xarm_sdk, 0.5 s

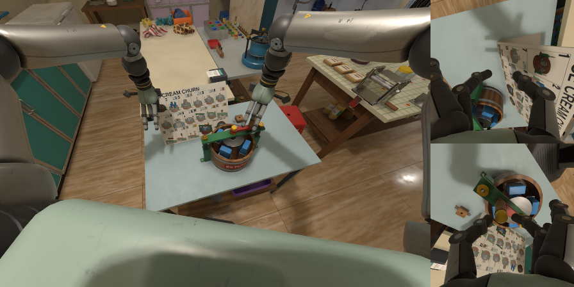R 599 -94 286, -8 8 -99, -94 32 10, 33, tips 0 -27 144, 23 85 141, 0 24 146, -23 85 141. L 586 361 243, -1 0 -100, 99 17 -1, 37, tips 0 28 145, 23 -102 129, 0 -26 146, -23 -102 129. Base. Camera 127 12 735, 55 8 -83, 14 -99 0
right.set_servo_cartesian([598.6, -94.3, 286.1, 174.4, 2.7, -109.2])
right.set_gripper_position(223)
right.move_thumb(0.0, -26.5, 144.2)
right.move_index(23.0, 85.0, 141.4)
right.move_middle(0.0, 24.3, 146.0)
right.move_ring(-23.0, 85.0, 141.4)
left.set_servo_cartesian([586.0, 361.2, 243.0, -179.2, -0.1, 99.7])
left.set_gripper_position(248)
left.move_thumb(0.0, 28.0, 145.0)
left.move_index(23.0, -102.3, 129.1)
left.move_middle(0.0, -26.4, 146.4)
left.move_ring(-23.0, -102.5, 129.4)
base.move(0.0, 0.0, 0.0)

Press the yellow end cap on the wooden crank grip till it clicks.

right.set_servo_cartesian([612.9, -143.3, 321.3, 174.4, 2.7, -109.2])
right.set_gripper_position(405)
right.move_thumb(0.0, -39.6, 145.2)
right.move_index(23.0, 102.0, 129.3)
right.move_middle(0.0, 37.7, 147.0)
right.move_ring(-23.0, 102.0, 129.3)
left.set_servo_cartesian([585.9, 361.4, 243.0, -179.2, -0.1, 99.7])
left.move_thumb(0.0, 28.1, 145.0)
left.move_index(23.0, -101.9, 129.6)
left.move_middle(0.0, -26.8, 146.8)
left.move_ring(-23.0, -101.8, 129.2)
base.move(-0.1, 0.0, 0.0)
